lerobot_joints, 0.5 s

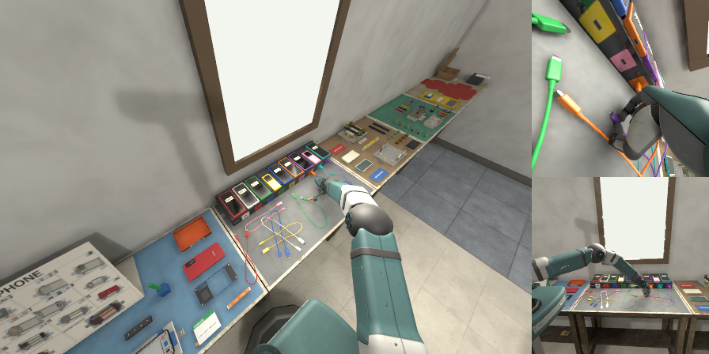R joints -43 74 60 4 -31, 606 510 -1, 32 -12 -94, 38 92 1, 1, tips 18 34 106, 18 57 108, 6 45 63. Torso joints 698. Base. Head 52 50. Camera -12 234 825, 40 51 -77, 79 -62 0
{"j1.pos": -43.3, "j2.pos": 74.2, "j3.pos": 59.8, "j4.pos": 3.8, "j5.pos": -30.8, "grip.pos": 1, "thumb_x.pos": 17.9, "thumb_y.pos": 34.2, "thumb_z.pos": 106.1, "index_x.pos": 18.5, "index_y.pos": 56.5, "index_z.pos": 107.9, "middle_x.pos": 6.1, "middle_y.pos": 44.6, "middle_z.pos": 63.1, "t1.pos": 697.7, "forward.pos": 0.0, "left.pos": 0.0, "turn_left.pos": 0.0, "pan.pos": 52.0, "tilt.pos": 50.0}

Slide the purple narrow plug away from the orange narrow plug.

{"j1.pos": -42.4, "j2.pos": 78.3, "j3.pos": 52.9, "j4.pos": 6.7, "j5.pos": -30.8, "grip.pos": 0, "thumb_x.pos": 18.4, "thumb_y.pos": 42.3, "thumb_z.pos": 102.4, "index_x.pos": 20.1, "index_y.pos": 48.1, "index_z.pos": 103.7, "middle_x.pos": 6.1, "middle_y.pos": 44.6, "middle_z.pos": 63.5, "t1.pos": 697.7, "forward.pos": 0.1, "left.pos": 0.0, "turn_left.pos": 0.0, "pan.pos": 52.0, "tilt.pos": 50.0}
